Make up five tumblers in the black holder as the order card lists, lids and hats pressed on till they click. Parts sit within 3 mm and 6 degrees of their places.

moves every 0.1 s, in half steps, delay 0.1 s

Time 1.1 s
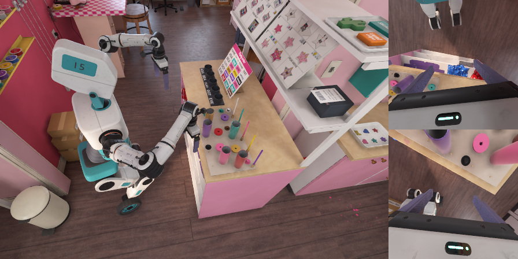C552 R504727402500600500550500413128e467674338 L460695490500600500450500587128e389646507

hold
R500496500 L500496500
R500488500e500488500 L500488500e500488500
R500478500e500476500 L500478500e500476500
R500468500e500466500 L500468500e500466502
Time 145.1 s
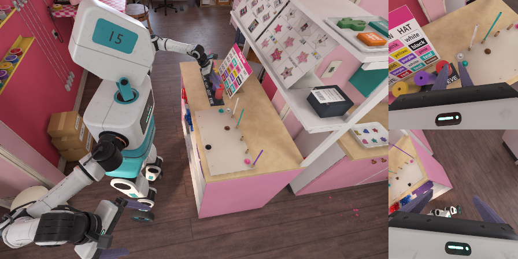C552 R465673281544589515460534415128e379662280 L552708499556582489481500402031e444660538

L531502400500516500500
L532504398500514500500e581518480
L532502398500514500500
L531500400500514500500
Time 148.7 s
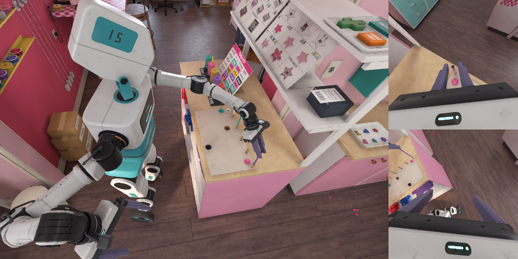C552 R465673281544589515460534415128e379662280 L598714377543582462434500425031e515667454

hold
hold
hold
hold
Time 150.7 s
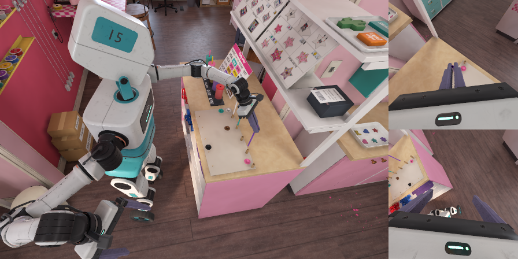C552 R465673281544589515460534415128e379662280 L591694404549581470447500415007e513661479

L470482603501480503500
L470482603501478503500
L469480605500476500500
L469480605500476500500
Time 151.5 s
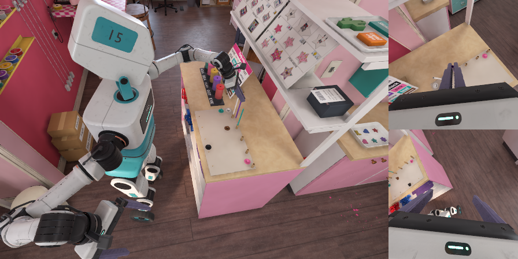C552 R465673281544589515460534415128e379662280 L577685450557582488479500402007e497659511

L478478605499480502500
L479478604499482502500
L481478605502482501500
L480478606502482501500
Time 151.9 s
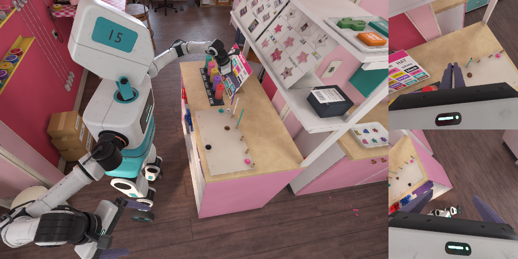C552 R465673281544589515460534415128e379662280 L572680474557582496494499400007e485658522

L481480605500482500500
L478480605500482500500
L478482605502480501500
L478484605502480501500
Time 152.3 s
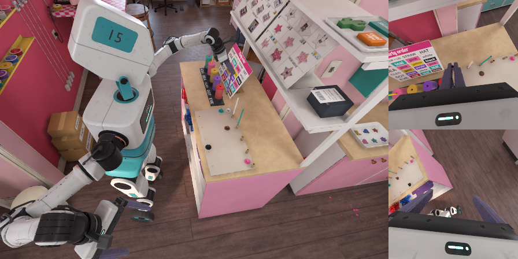C552 R465673281544589515460534415128e379662280 L567676497557582504508499400007e474658529

L477490607500480500500
L476492604500478500500
L478496589502480501500
L483500569503484499500
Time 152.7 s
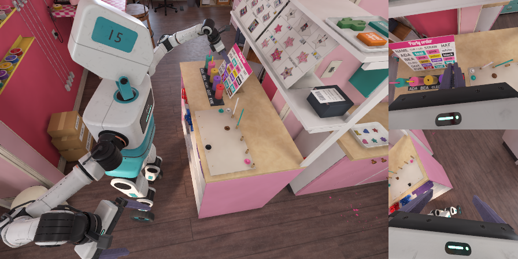C552 R465673281544589515460534415128e379662280 L561673520556582513523499403007e465658533

L490502538501490498500
L496500511500496500500
hold
hold
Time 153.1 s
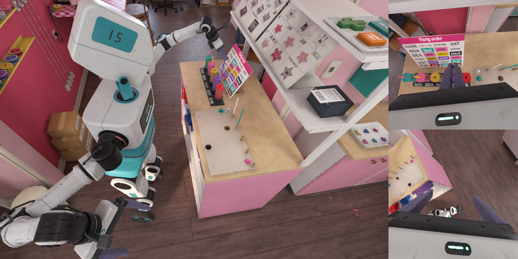C552 R465673281544589515460534415128e379662280 L559674527555582517529500404007e461658534

hold
L492502534
L480506570
L474506584
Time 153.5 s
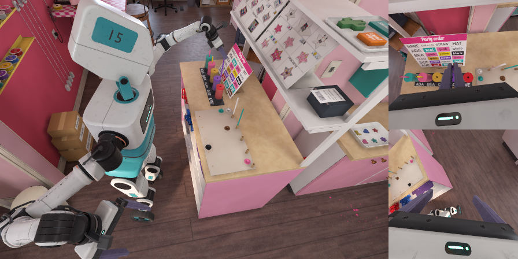C552 R465673281544589515460534415128e379662280 L558674532555582517529500404007e460658535

L474506584
L479506576
L482506566
L484508551
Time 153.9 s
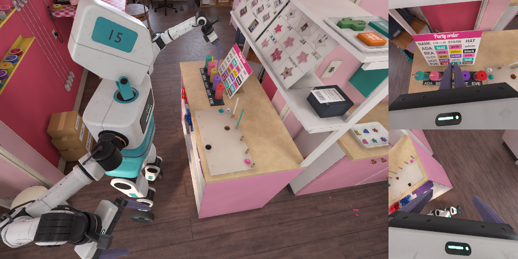C552 R465673281544589515460534415128e379662280 L553675550555582516529500404007e451658537

L489508535
L493508519
L497508510
L500514504
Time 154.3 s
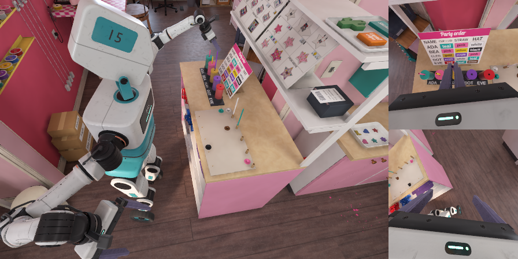C552 R465673281544589515460534415128e379662280 L550677557555582517529500404007e448658537

L500524500
L500544500
L498566499
L498582499
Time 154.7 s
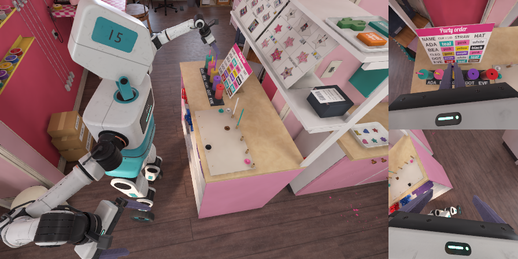C552 R465673281544589515460534415128e379662280 L550685557555582517529500404007e445658538

L500590500e470502503
L500592500e480504502
L500584500e487502502
L500562500e493500500
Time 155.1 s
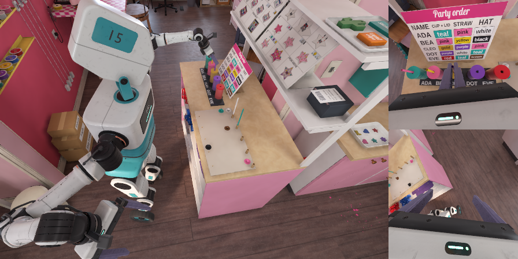C552 R465673281544589515460534415128e379662280 L550705557555582517529500404007e439659538

L498538499e497502501
L498518499
hold
hold
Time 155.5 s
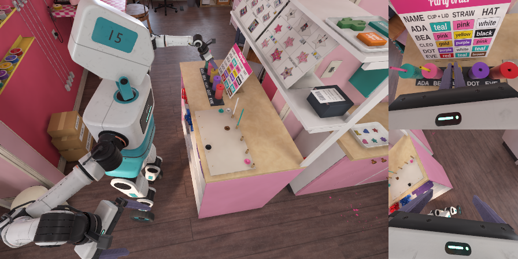C552 R465673281544589515460534415128e379662280 L550712557555582517529500404007e438659538

L500502500500500500523
hold
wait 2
L500494500
L492468498
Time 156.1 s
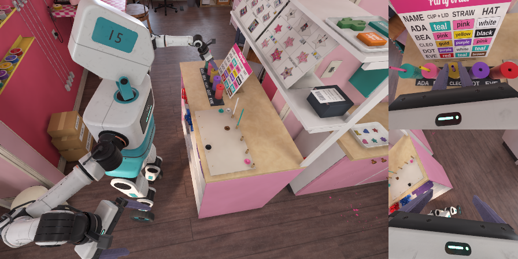C552 R465673281544589515460534415128e379662280 L550712557555582517529500404030e438659538

L483438493500498500500
L484416484500496500500
L494410471500494500500
L511428446499492502500
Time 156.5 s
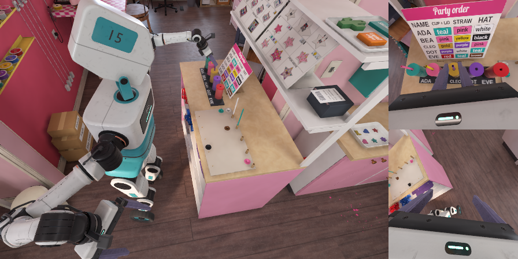C552 R465673281544589515460534415128e379662280 L547700555555582518531500405030e437658538

L525454422499492502500
L534482409500494500500
L539500405500494500500
L540510403500494500500
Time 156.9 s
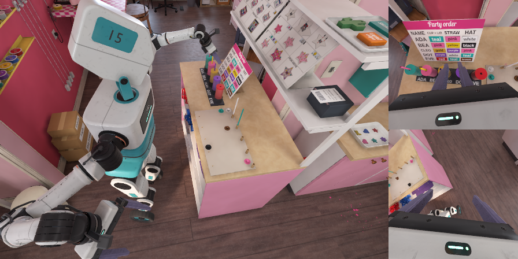C552 R465673281544589515460534415128e379662280 L552689540554582520536500407030e446659538

L540516403500494500500
L539516405500496500500e574504481
L539514405500496500500e577500475
L540510403500494500500e582502467
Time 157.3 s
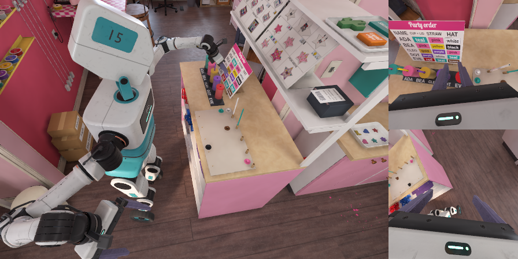C552 R465673281544589515460534415128e379662280 L561692518553582523540500408030e462661534

L540508403500494500500e586504460
L540506403500494500500e583502453
L539504405500494500500e581498445
L539508405500492500500
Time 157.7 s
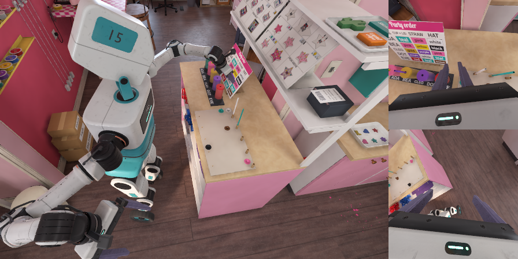C552 R465673281544589515460534415128e379662280 L570694497551582526545500410030e481661525

L538514407500492500500
L532518421500494500500
L523518441499496497500
L512512468499498497500
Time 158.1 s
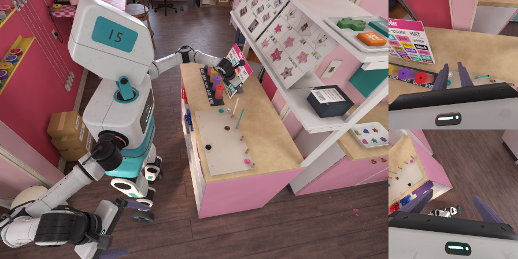C552 R465673281544589515460534415128e379662280 L579696477549582529550501413030e497661511

hold
hold
hold
L500528500
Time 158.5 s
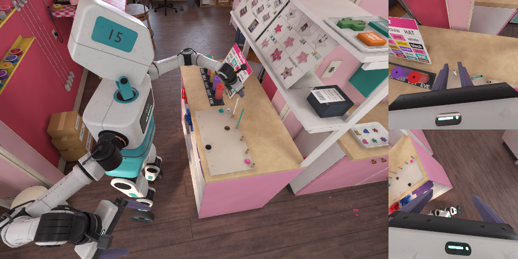C552 R465673281544589515460534415128e379662280 L580698473550582529551500414030e499662508

L500554500
L501562503
L500556500
L498540499
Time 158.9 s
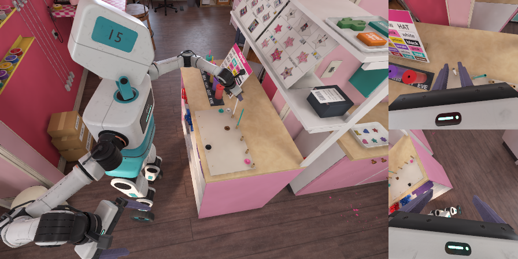C552 R465673281544589515460534415128e379662280 L580707473550582529551500414030e498666509

L498524499
L500510500
hold
hold
